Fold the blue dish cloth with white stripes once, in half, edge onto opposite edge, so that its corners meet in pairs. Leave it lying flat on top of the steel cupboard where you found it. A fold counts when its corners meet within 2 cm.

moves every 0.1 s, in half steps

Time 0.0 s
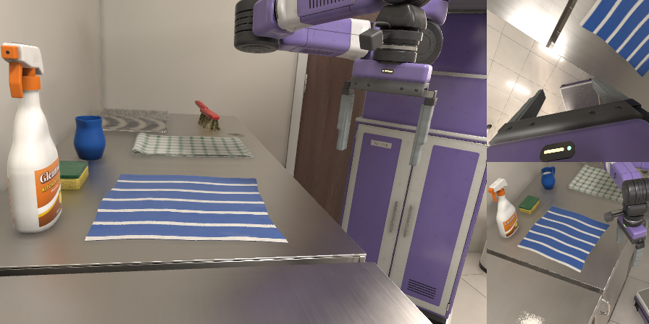C517 R556536406500600500417500556110e503484471

R501498502500500500460
R488500514500510500460e495484524
R466504535500526500460e490466560
R454504549500534500460e486476582
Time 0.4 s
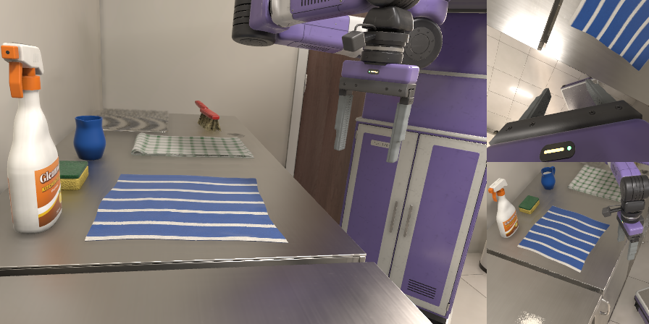C517 R551537411500600500425500566072e502480477

R452504553500536500460
R451506551500538500463
R452508550500538500500
R452506550500536500500
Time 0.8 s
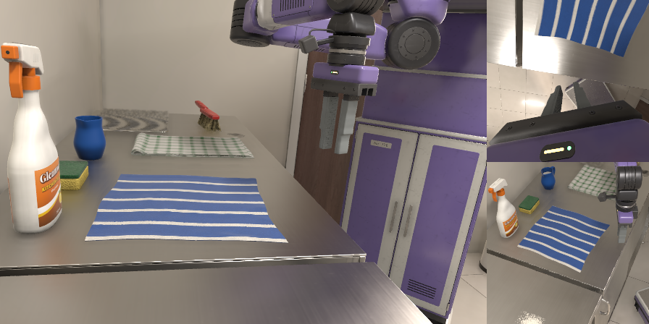C517 R540539422500600500447500585027e501480495

R451506551500536500500
R451506551501536502500
R452506550501536502500
R452506550500536500500
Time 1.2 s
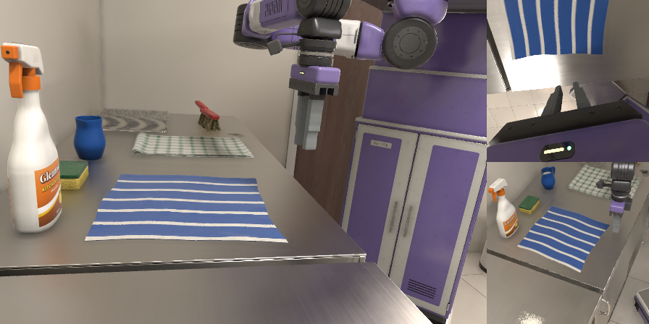C517 R529541433500600500473500596027e503482512

R454506552500536500500
R452506550500538500500
R451506551501538502500
R451504551501536502500
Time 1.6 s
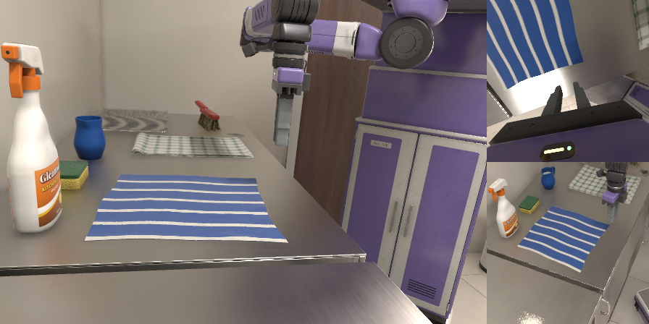C517 R518543445500600500502500600027e507483527

R452504550500536500500
R452506550500536500500
R452506550501536502500
R465504536501526502500
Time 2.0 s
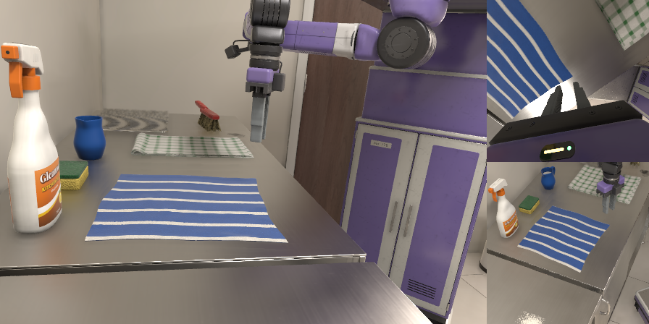C517 R507544456500600500528500596027e513484539

R486500515500512500500
R500498503
hold
hold
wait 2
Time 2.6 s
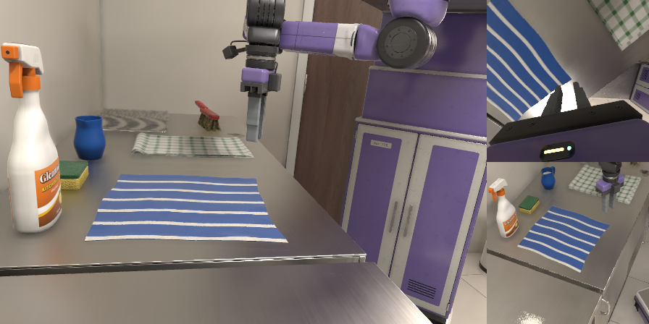C517 R506544456500600500531500595027e514484541

R503496498
hold
hold
R503504500
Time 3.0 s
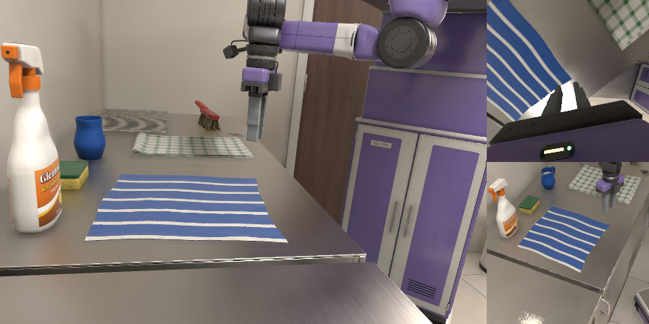C517 R507544456500600500531500595027e513484541

R506534498
R508568494e499550496
R506584495
R503582498
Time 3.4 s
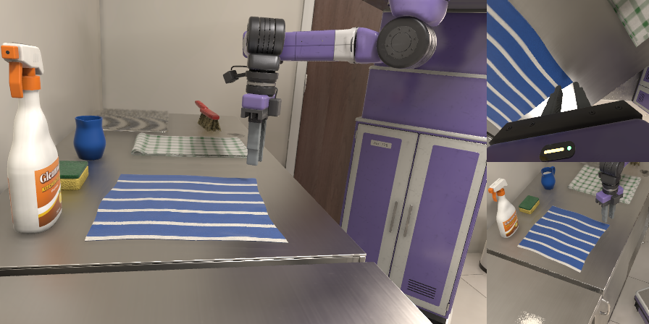C517 R508560455500600500531500595027e513493540

R503558500
R503532500
R500516500
R500512500
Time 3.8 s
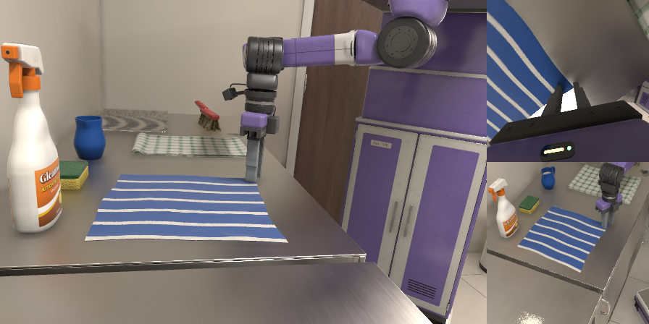C517 R508567455500600500531500595027e514498541

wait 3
R502500499
R502502499
hold
hold
R502504499500500500494
R501504494
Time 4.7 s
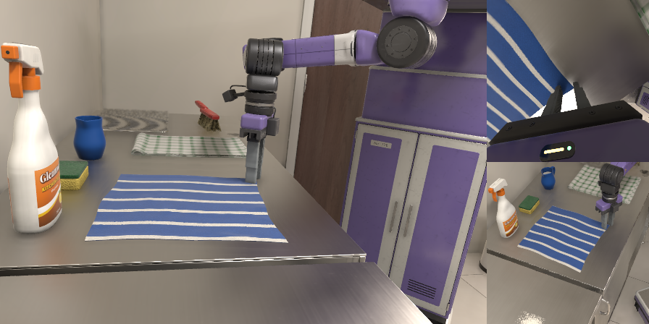C517 R508568455500600499531501595022e514499541

hold
R499502496502500499494
R498502494
R500504493501500502495
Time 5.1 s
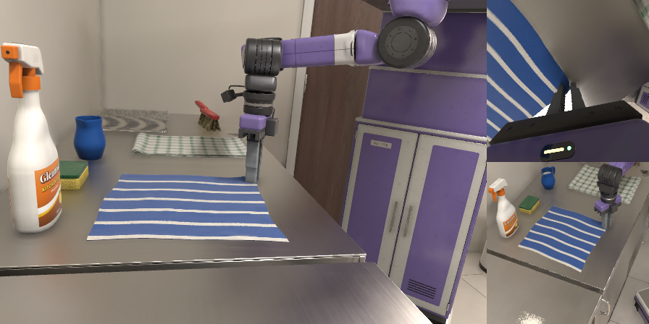C517 R507568454500600500531500595010e513499539

R501504494
R501504494500498500497
R501504494
R501504494500500500497
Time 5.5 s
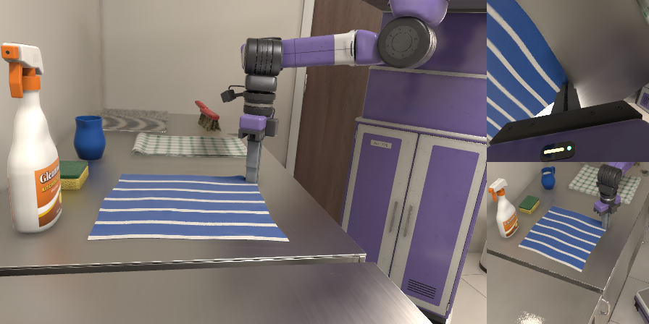C517 R507568453500600500530500595002e513499538

hold
hold
hold
R494466485503490500500
R485430469507480500504
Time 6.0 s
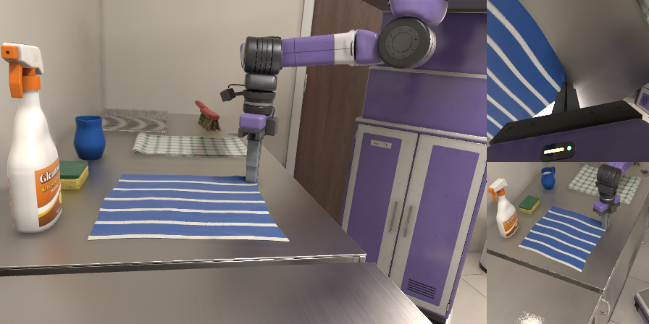C517 R506565451500600500528500596002e512497536

R478428449508478501500e465452429
R471446434507478500500
R458464427507478500500
R448474426507478502500
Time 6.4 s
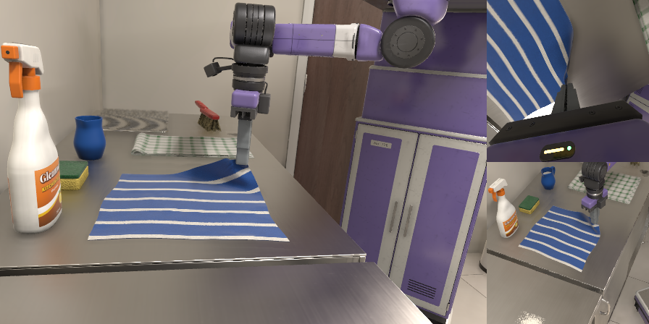C517 R499553438500600507511493599003e504487518

R450476425505478504500
R457476422505478504500
R477474415506478501500
R493476410506478501500
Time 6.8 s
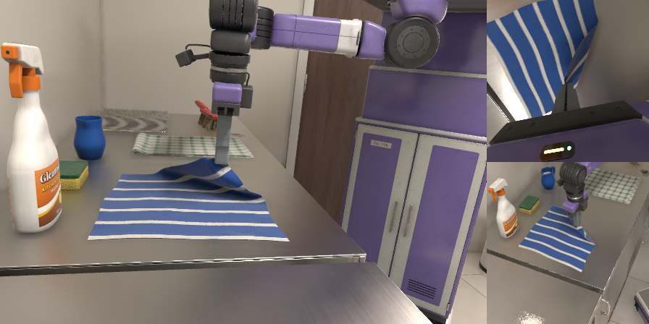C517 R490548420498599511494489599003e501482497

R504482408507476502500
R512488409507476502500
R532482419505478504500
R551474435505478504500e518462427
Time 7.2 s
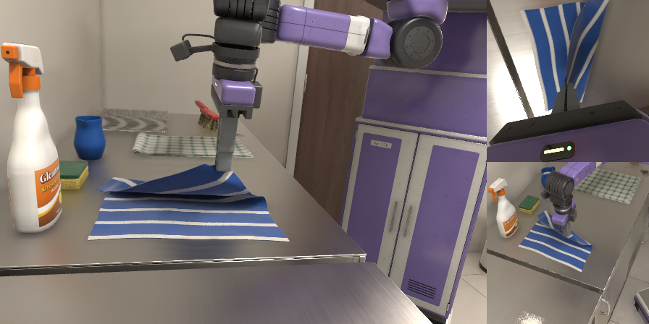C517 R493545400494599516477483596003e503479475

R564462462506478501500e517450453
R567456490504480499500e515440479
R542470503504488499500e510456493
R512488503502496499500e503484498
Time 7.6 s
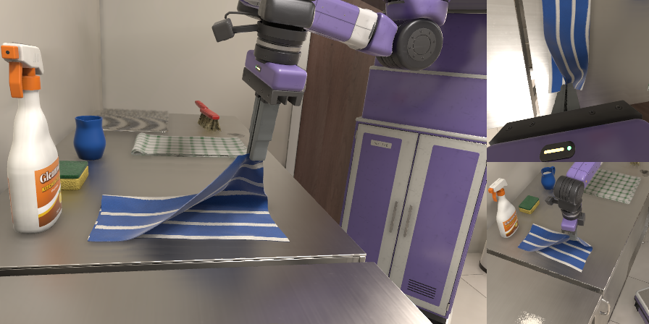C517 R505537396491598519464479591002e506467468

R501498502
hold
hold
hold
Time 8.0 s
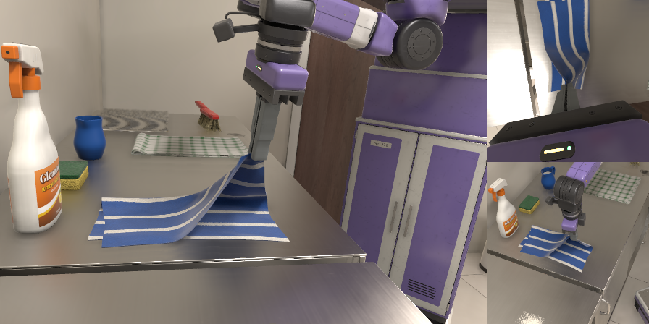C517 R505538396491598519463480591002e506467468

hold
hold
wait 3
R520520493500498500500
R537546485500496500500
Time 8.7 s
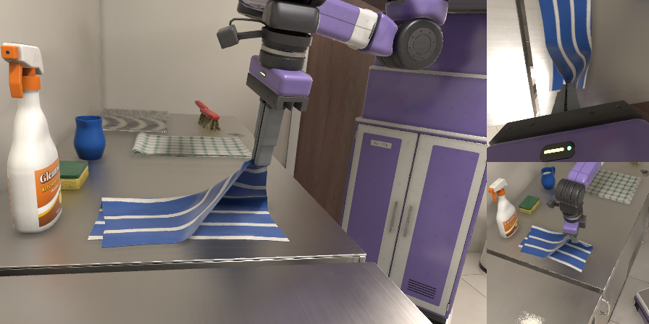C517 R508541394491598518462480590002e506468467

R538556484
R537556485502496499500
R532558486
R529558486500496500500
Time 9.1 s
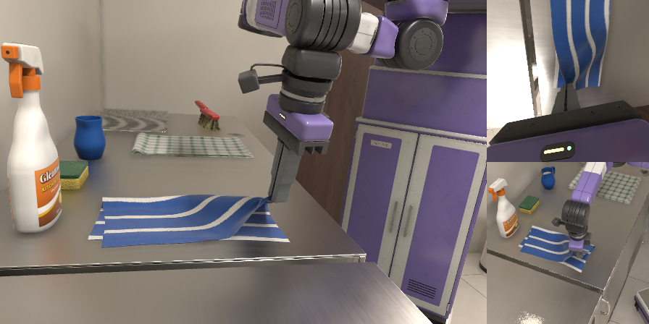C517 R515555391491598519460479589002e507475462

R525560487
R520558490499498498500
R512536496499498498500
R504508499
